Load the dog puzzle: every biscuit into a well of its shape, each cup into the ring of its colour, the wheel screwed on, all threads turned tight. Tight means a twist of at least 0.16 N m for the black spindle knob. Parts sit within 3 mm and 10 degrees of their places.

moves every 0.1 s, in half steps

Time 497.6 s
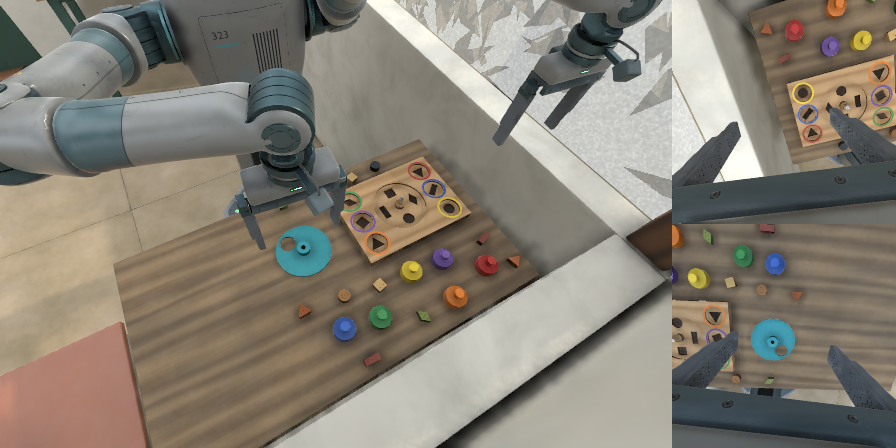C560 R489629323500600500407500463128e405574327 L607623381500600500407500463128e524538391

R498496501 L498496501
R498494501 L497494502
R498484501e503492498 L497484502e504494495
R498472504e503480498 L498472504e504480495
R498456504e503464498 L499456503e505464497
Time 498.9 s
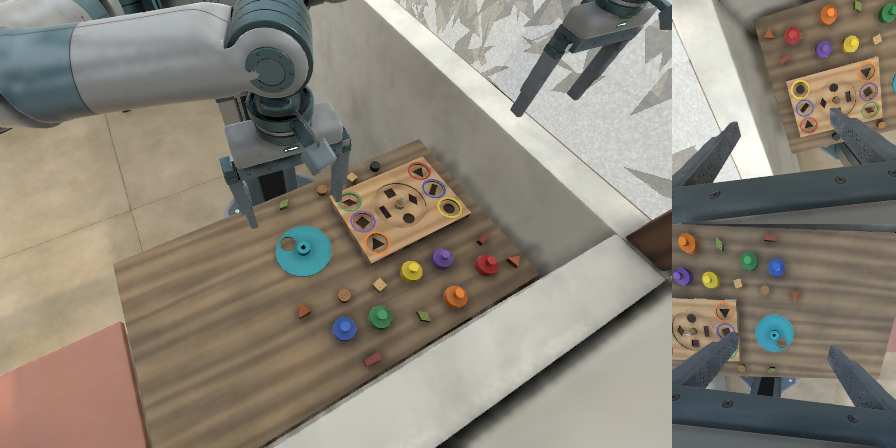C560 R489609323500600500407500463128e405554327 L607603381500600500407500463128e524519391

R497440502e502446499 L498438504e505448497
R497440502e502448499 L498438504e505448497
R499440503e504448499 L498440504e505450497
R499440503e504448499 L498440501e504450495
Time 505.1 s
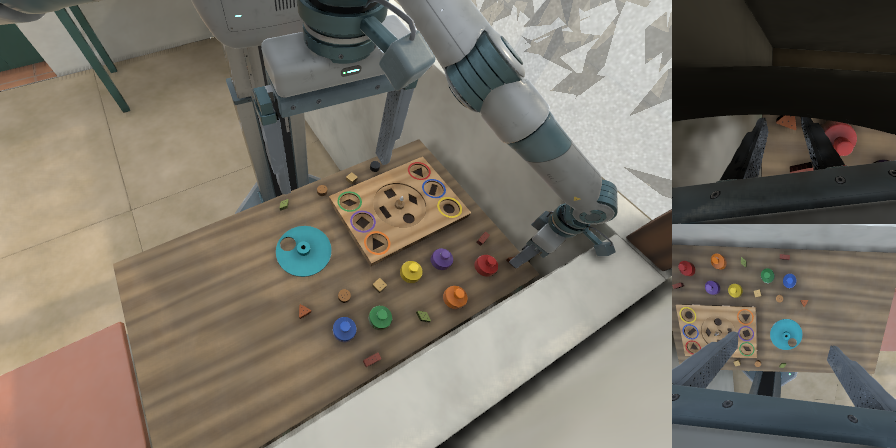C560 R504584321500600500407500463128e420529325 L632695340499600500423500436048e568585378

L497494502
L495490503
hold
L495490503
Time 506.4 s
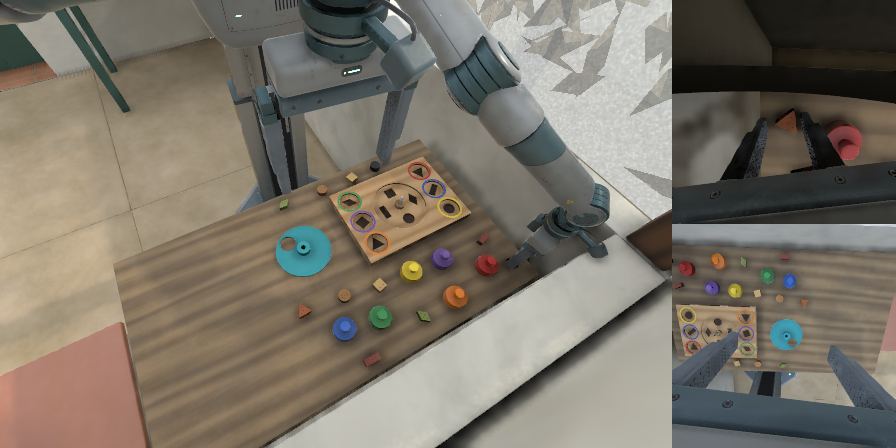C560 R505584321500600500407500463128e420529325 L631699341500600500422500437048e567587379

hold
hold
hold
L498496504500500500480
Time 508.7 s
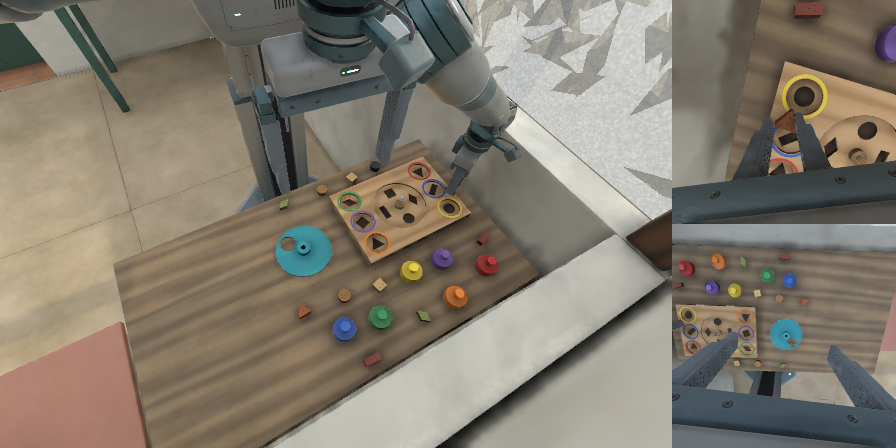C560 R504584321500600500407500463128e420528325 L592686391501600499439500421031e534561365

L397514634502482503500
L417520609501486502500
L443520577
L468514546
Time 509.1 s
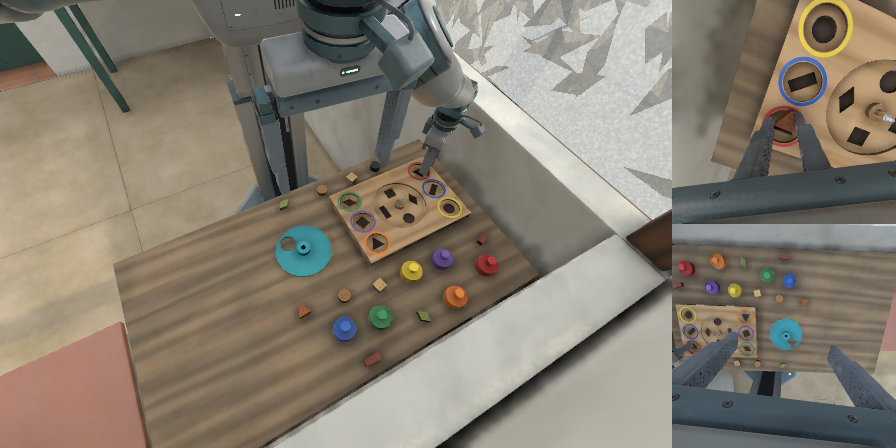C560 R504584321500600500407500463128e420528325 L575689412500600499447500415031e530568365

L486506522501498502500
hold
hold
hold
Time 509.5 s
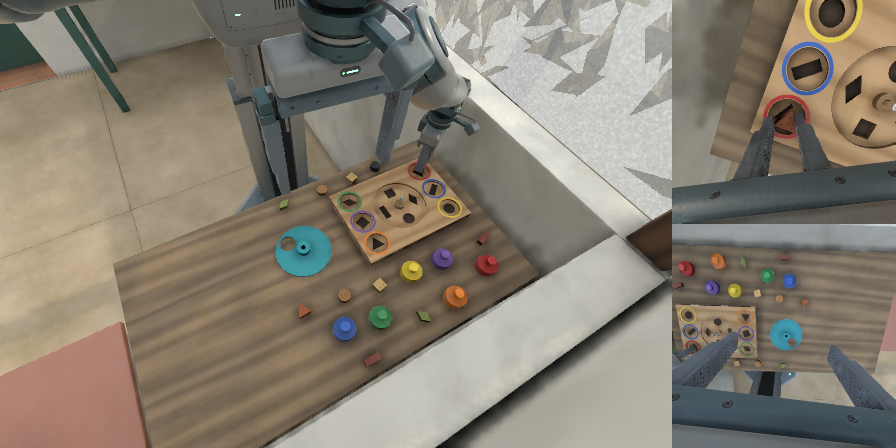C560 R504584321500600500407500463128e420528325 L574690414500600500448500415031e530570365

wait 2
L500498500
L500500500
hold
L499500503
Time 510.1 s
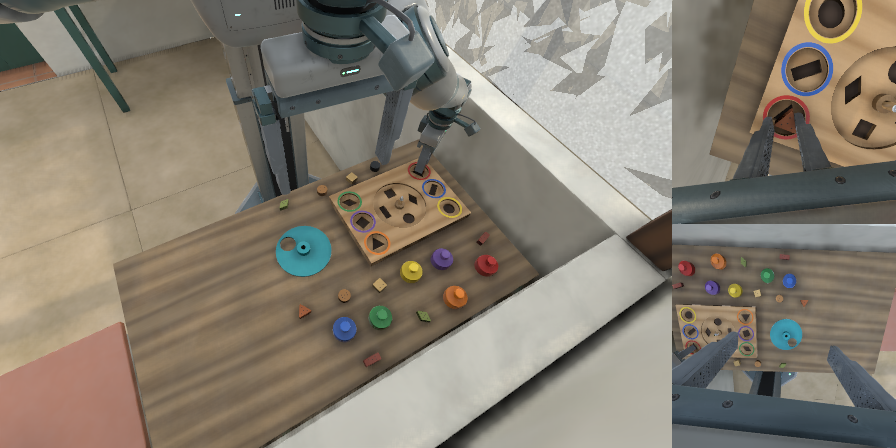C560 R504584321500600500407500463128e420528325 L574691414500600500448500415031e530570365

hold
hold
hold
L499506503
L501514504
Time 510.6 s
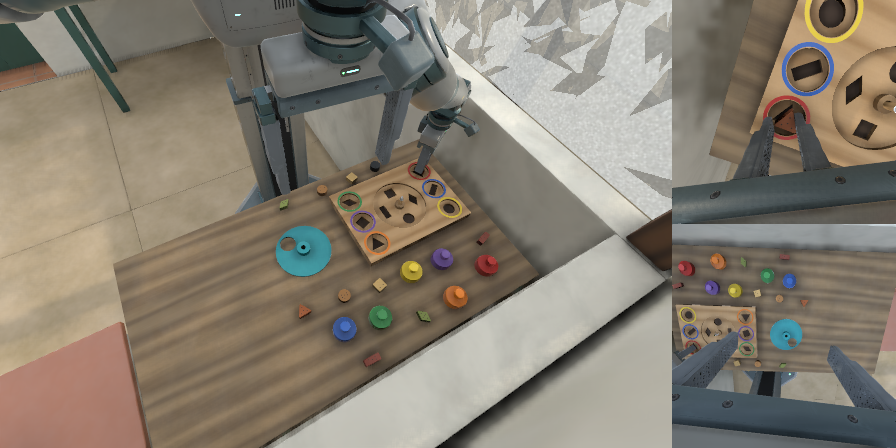C560 R504584321500600500407500463128e420528325 L574691414500600500448500415031e530570365

L501518504
L501516504
L499512503
hold
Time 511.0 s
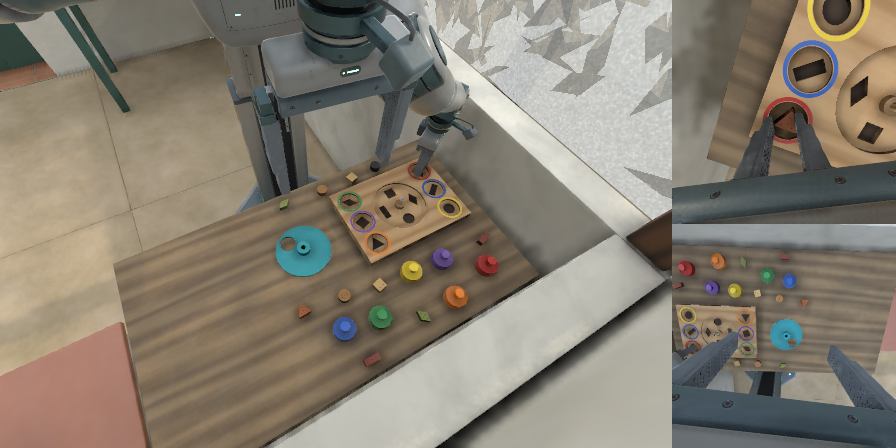C560 R504584321500600500407500463128e420528325 L574694414500600500448500415031e530573365

hold
hold
hold
R497520499500502500460 L499498503500500500508
R492548496500504500460 L500496500
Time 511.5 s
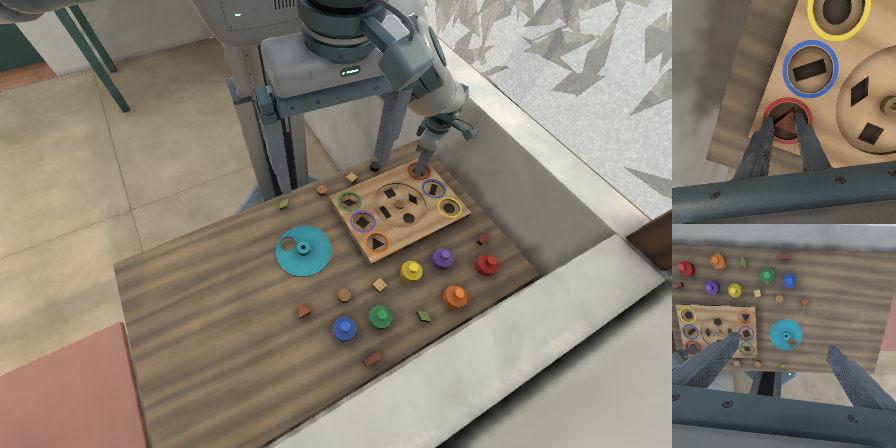C560 R504584321500600500407500463125e420529325 L574695414500600500448500415031e530574365

R487594487500510500460 L508482490500502500500
R479632480500514500460 L519464475499508498500
R477658477500516500477 L539438447499518498500
R475670473500516500500 L560418424500526500500
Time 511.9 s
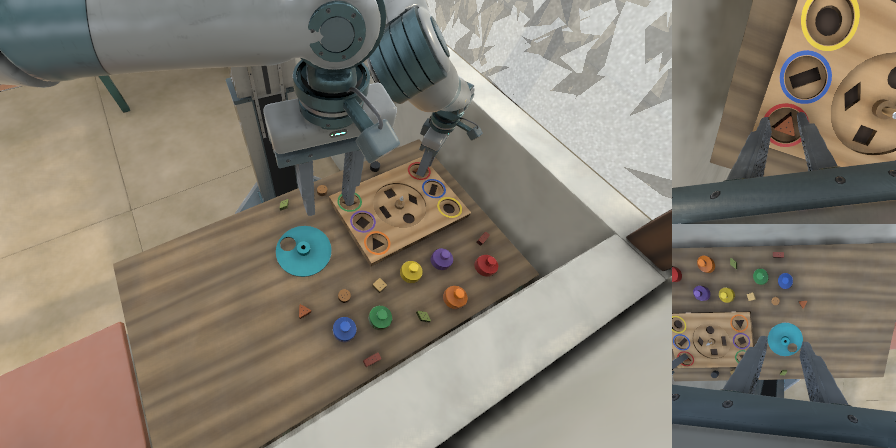C560 R502600318500600500405500468047e417539322 L576692412500600500446500416039e530569365

R474674476499516498500 L575404404500530500500
R474674476499516498500e483598490 L582398396500532500500
R475674478499518498500 L584398395502534499500
R476674475500518500500 L584398393500534500500e514420507
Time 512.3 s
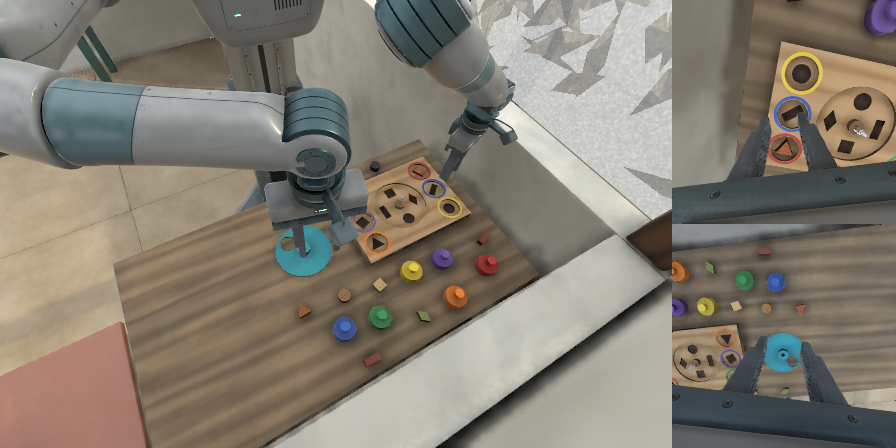C560 R498628314500600500403500477047e414555320 L587678397500600500433500426039e531553365

R476674475500518500500 L586400391500534500500e518432509
R476676475498516501500 L587404389499534498500e523450509
R476676475497516499500 L587408389499534498500e527468508
R476674475497516499500 L584414393499534498500e532478508
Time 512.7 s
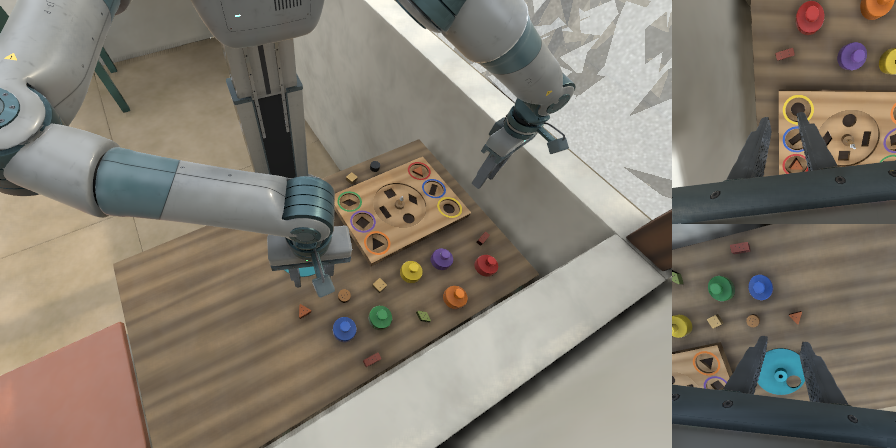C560 R495657309499600501401499487047e413571321 L601662379500600500420500440039e534543366

R474672476499518498500 L572432410500528500500e536490507
R478666478499516498500 L554452433500520500500
R482638483499514498500 L534474460500512500500
R488602489497510499500
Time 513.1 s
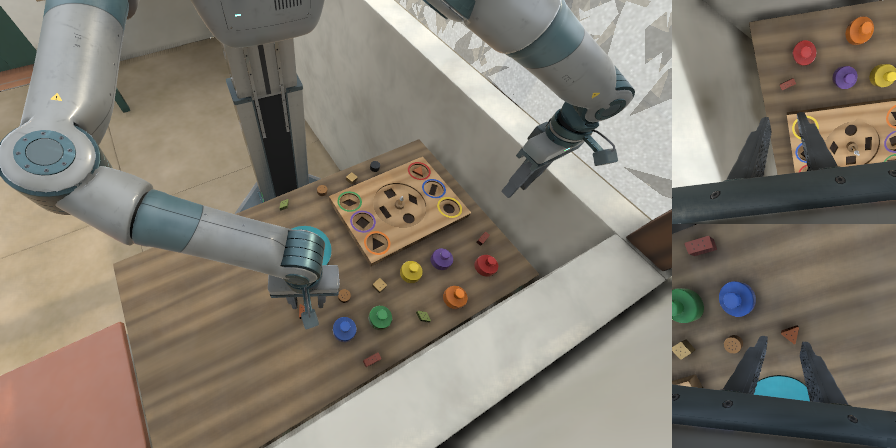C560 R491687305500600501400500497047e414587323 L613652364500600501412500453039e539541367

R491558494
hold
hold
L498496501499500498500
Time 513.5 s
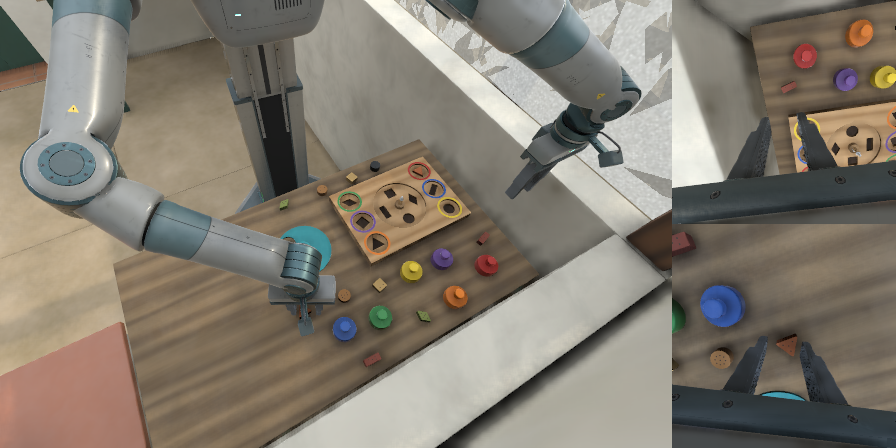C560 R490695304500600500400500499047e415591325 L614652363500600500411500454039e540541368

hold
hold
hold
hold
R499492503
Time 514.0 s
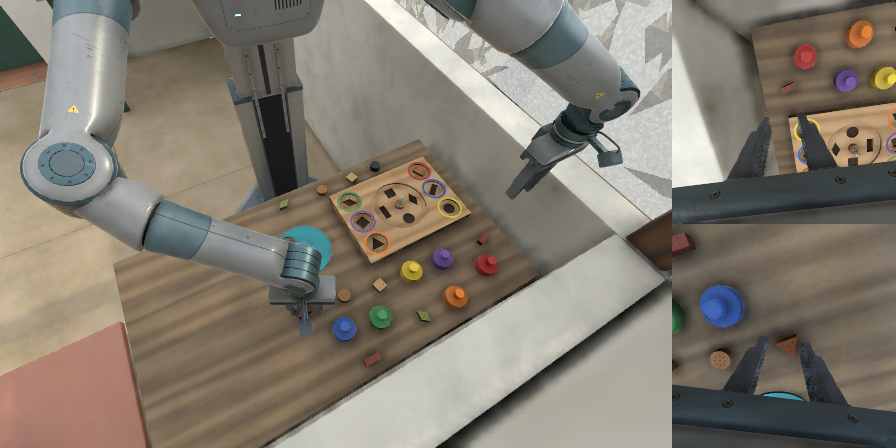C560 R490695304500600500400500499047e415591325 L613652363500600500411500454039e539541367

R498492504
hold
hold
hold
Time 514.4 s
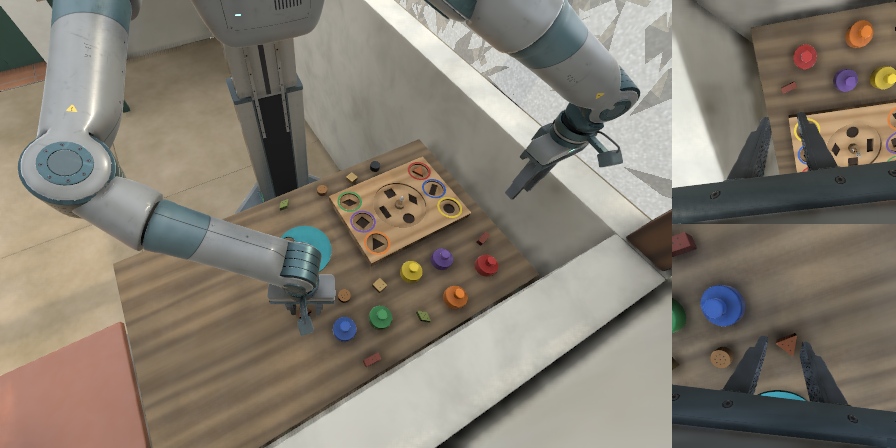C560 R490694304500600500400500499047e415591325 L613652363500600500411500454039e539541367

R498512504
R497526507
R497528507
R499520506
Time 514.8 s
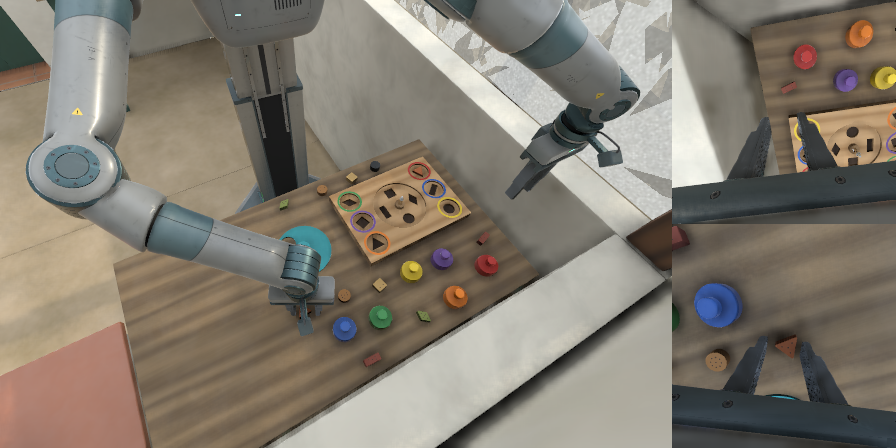C560 R490698305500600500400500499047e415593325 L613652363500600500411500454039e539541367

hold
hold
hold
R499496503500498500480
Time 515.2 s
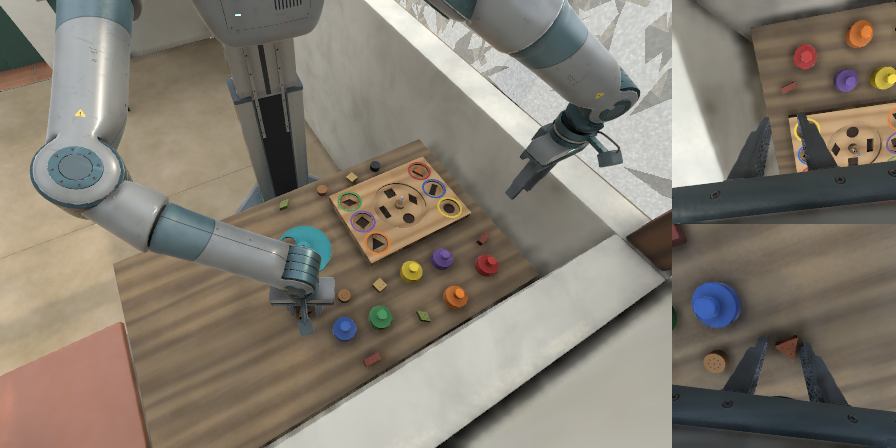C560 R490699305500600500400500499047e416594326 L613652363500600500411500454039e539541367

hold
hold
R498496501
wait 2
R511482512500502500500
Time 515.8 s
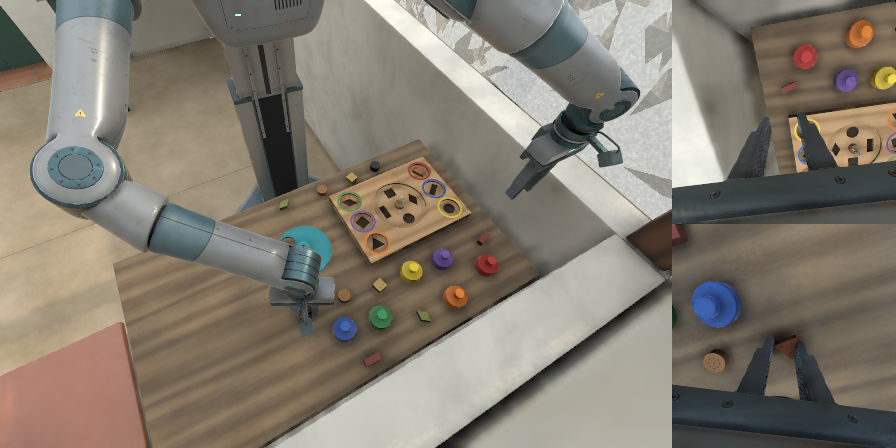C560 R490699305500600500400500498030e416594326 L613652363500600500411500454039e539541367

R525466527
R561450558
R590444587500502500500
R615444610
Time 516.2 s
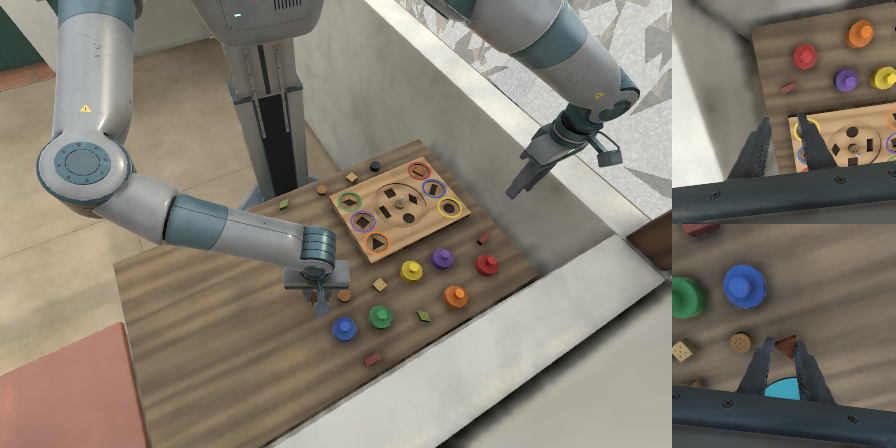C560 R499692314500600500400500499030e420591325 L613652363500600500411500454039e539541367

R628450621500504500500
R631462626
R632472628
R631486626502504499500
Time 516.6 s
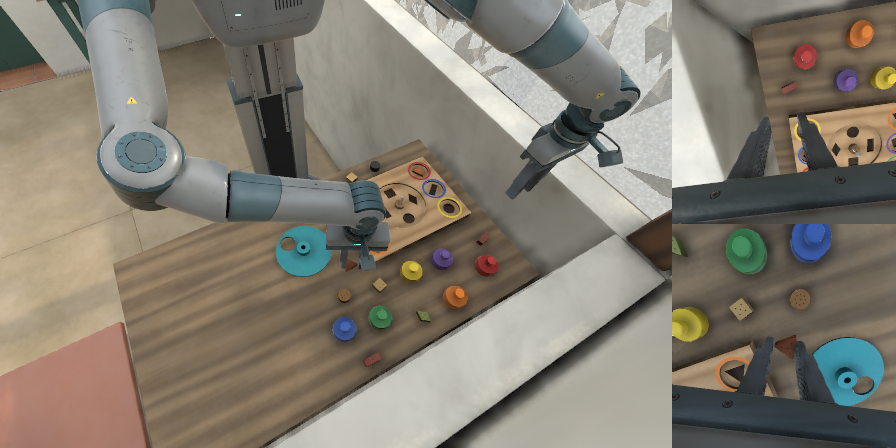C560 R520687333500600500400500501030e437591328 L614652363500600500411500453039e539541367

R626500623
R601514601
R572520575
R541516543
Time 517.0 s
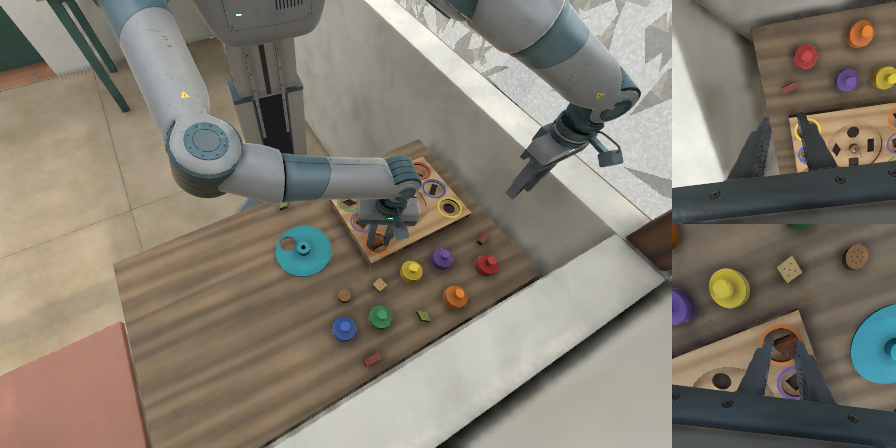C560 R536689349500600501400500502030e455594337 L614652363500600500411500454039e539541367

hold
hold
hold
hold
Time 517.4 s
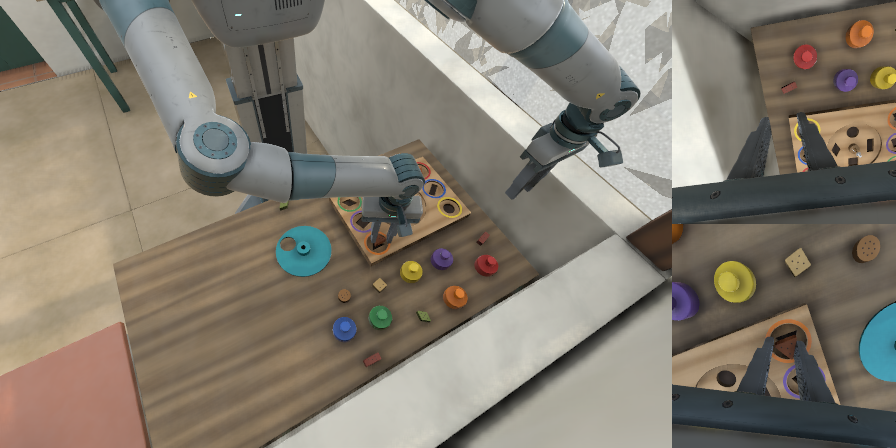C560 R538690350500600501400500503030e458595338 L614652363500600500411500454039e539541367

hold
R497508502
R497516502498502501500
R496522501
R498518501
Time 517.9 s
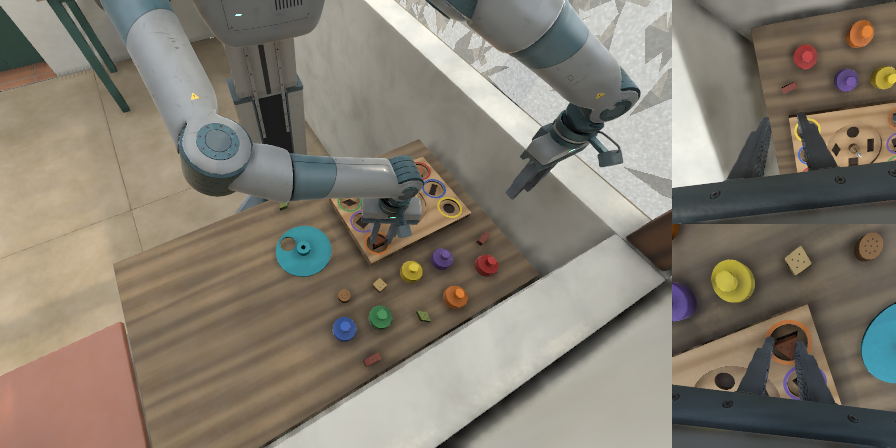C560 R538692350500600500400500503030e458597339 L614652363500600500411500453039e539541367

R496512501
R497506502
R497502502 L497496502
hold
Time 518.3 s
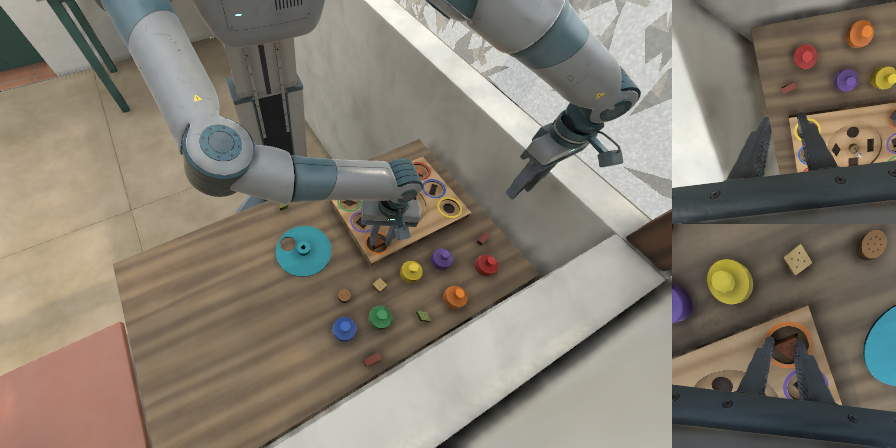C560 R538694350500600500400500503030e458598340 L614652363500600500411500454039e539541367

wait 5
R496496501
hold
hold
R497498502500500500508
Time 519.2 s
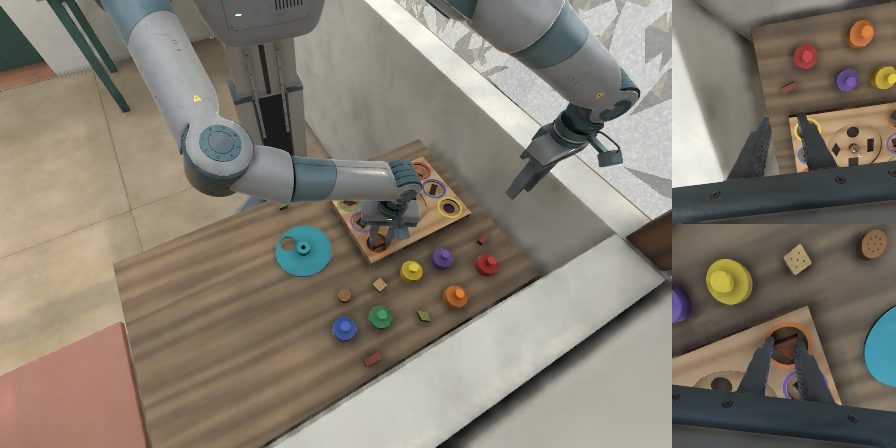C560 R537695350500600500400500503030e458598340 L614652363500600500411500454039e539541367

hold
hold
hold
R489490505
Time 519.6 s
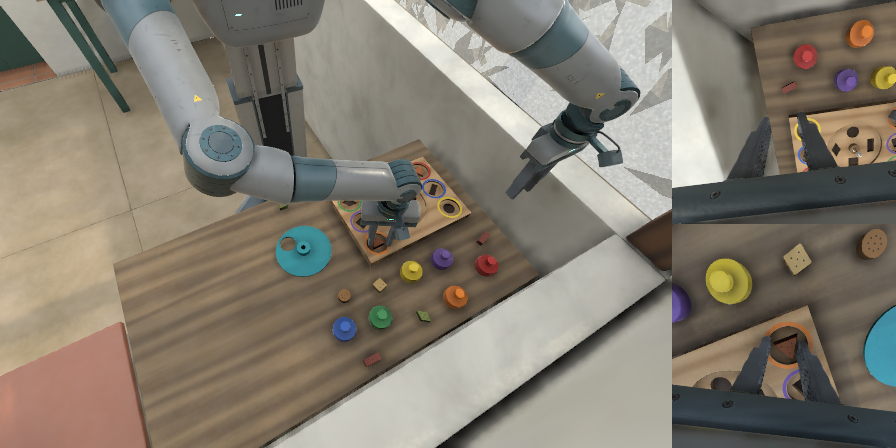C560 R537695350499600500400499503038e458598340 L614652363500600500411500454039e539541367

R475480512
R445472525
R406470544499502498500
R376472559
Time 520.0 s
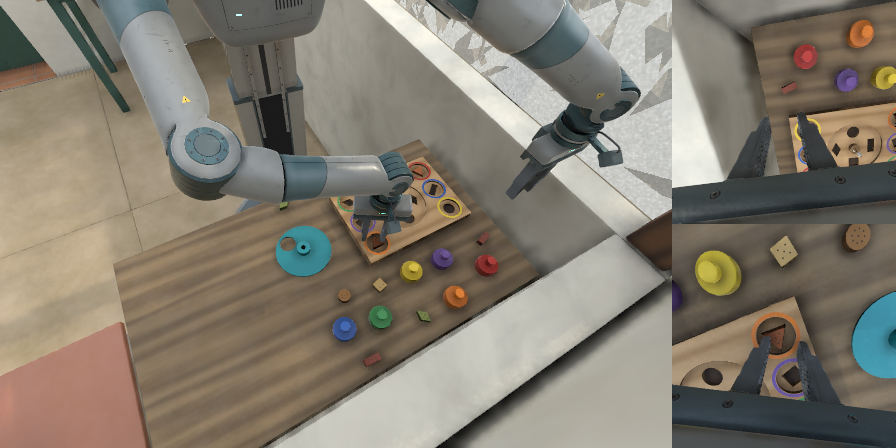C560 R531692353500600500400500504038e452596336 L614652363500600500411500454039e539541367

R357478570500504500500
R350486574
R348496576501504502500
R348502576503504501500
